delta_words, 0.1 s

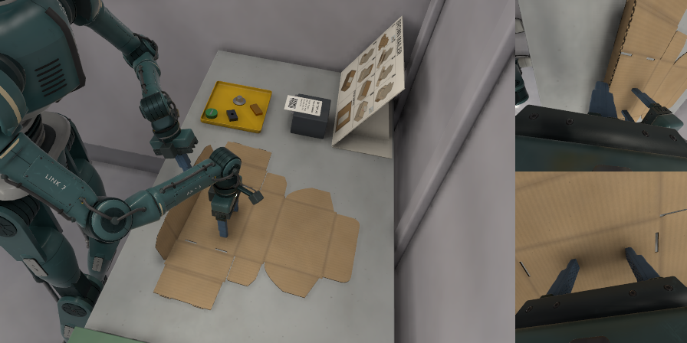R 8 1000 771, 9 100 -2, -27 0 -96, 80. L -111 948 896, 37 92 -11, 89 -39 -24, 0. Base. Camera 1016, 6 72 69, 100 -8 0

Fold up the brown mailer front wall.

R left 3 down 10 tipleft 1 L right 27 down 2 near 7 tipnear 3 tipright 9 B500500500
